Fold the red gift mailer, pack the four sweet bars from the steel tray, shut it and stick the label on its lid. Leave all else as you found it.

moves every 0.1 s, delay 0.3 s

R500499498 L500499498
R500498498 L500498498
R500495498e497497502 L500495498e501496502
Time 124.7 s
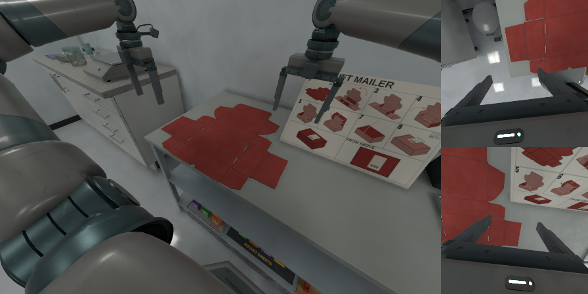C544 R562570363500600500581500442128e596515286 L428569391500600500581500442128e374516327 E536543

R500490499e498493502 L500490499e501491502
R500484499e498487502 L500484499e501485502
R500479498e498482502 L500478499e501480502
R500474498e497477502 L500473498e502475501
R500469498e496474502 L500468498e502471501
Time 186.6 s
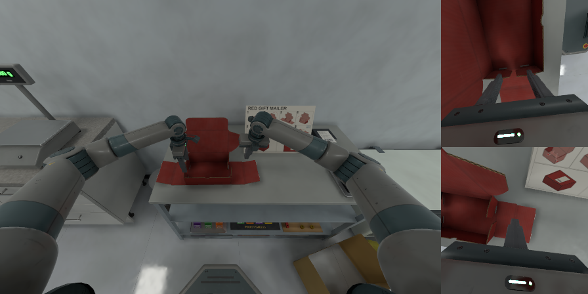C546 R536655381492597521600507504000e610600318 L451663374500600502503502400070e385593319 E500545

R518551507
R507546503
R500532501
hold
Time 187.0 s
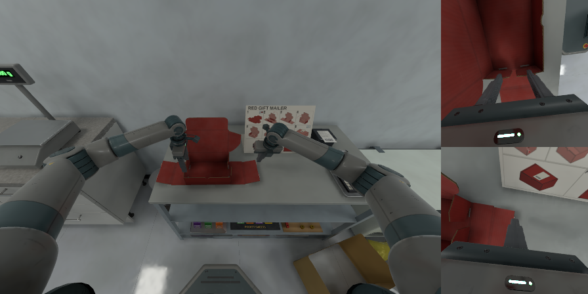C546 R554669387493596526600506504000e619603310 L451663374500600502502502400070e385593319 E500545

hold
hold
L500507498
hold
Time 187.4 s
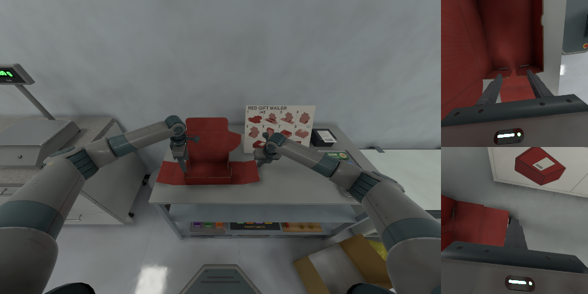C546 R556681388494596527600505504000e618608308 L451663374500600502503502400070e385593318 E500545

hold
hold
R499500500
R498500500
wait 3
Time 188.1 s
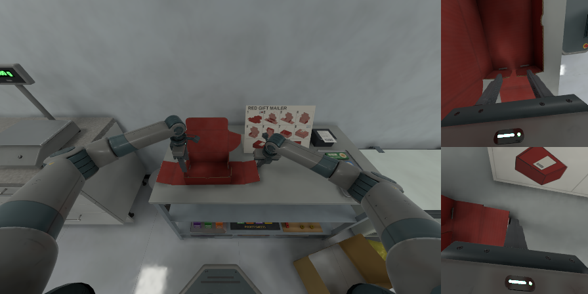C546 R555681388494596527600505504000e618608308 L451663374500600502503502400070e385593319 E500545

hold
R495497502500499503500
R490495503500498507500
R484488503500496516500
R478481501500493525500
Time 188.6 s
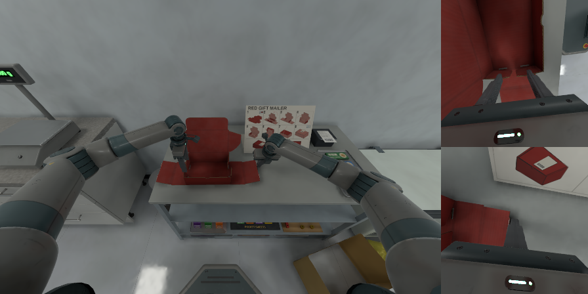C546 R555681388494596527600505504000e617608308 L451663374500600502503502400070e385593319 E500545

R467476500500491532500 L500507498499500499500
R458475499500489536500
R456479499500489535500
R461483498500490534514
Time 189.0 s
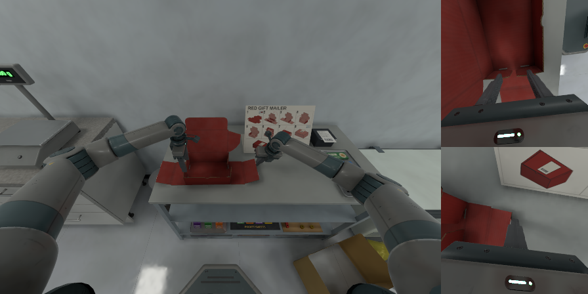C546 R551678389476594526597522508000e619608306 L451663374499600502503502400070e385593319 E500545

R468488498500492531500
R473492497500493528534
R475497496500494523500
R476500496500495518518
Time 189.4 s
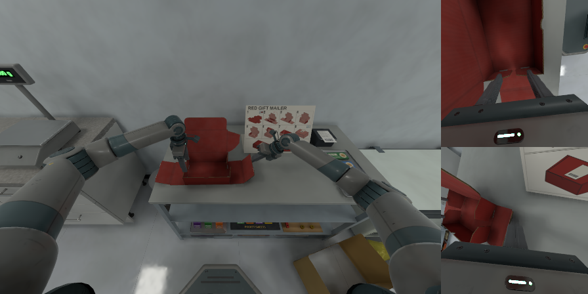C546 R539672388441578520581556518013e621612302 L451663374500600502503502400070e385593318 E500545

R472498496500497512500
R467495497500498507500e484508506
R462492498e485503510
R459491498500500499500
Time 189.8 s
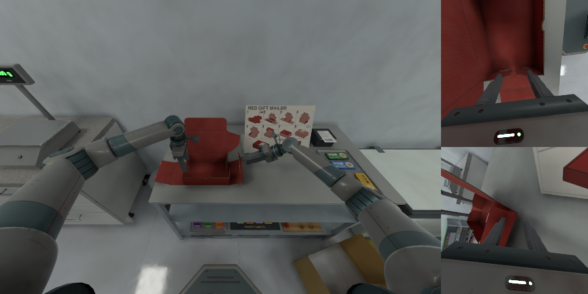C546 R531671387423562516564574522052e617619299 L451663374500600502502502400070e385593318 E500545

R458491497500501496500
R458490498500502492506
R461490500500503486500 L499508498
R465490503501505480505 L499510498
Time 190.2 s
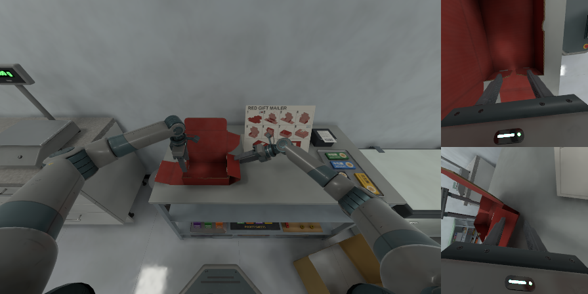C546 R521668387420558515560576523052e613621301 L451663374500600502502502400070e385593318 E500545

R473491504505507474500 L499511498
R481495505509510469496 L498512497499500500493
R489500505513513465500 L499513497
R494505505517515464496 L499513497498500500485
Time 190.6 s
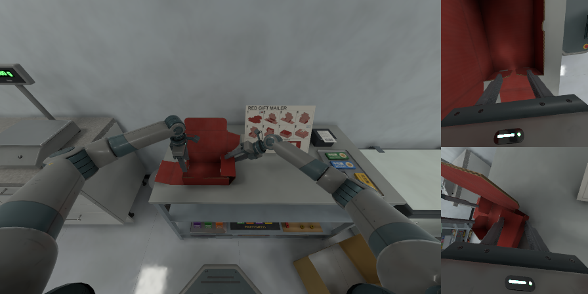C546 R509665387431570518572566520058e609617307 L451663374500600502502502400069e385593319 E500545

R499509506522517465500
R501510507525517468500 L499513497498500500482
R502507505520513478500 L499509499
hold
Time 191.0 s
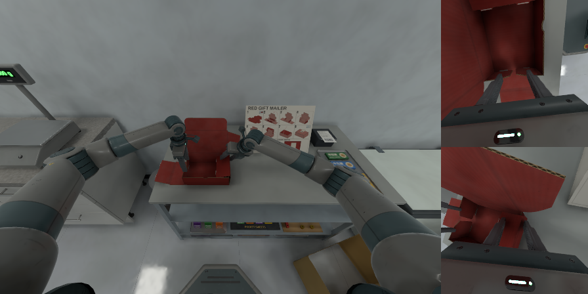C546 R505666388463586536593533516051e602612316 L451664374500600502502502400055e385594319 E500545

hold
hold
hold
hold
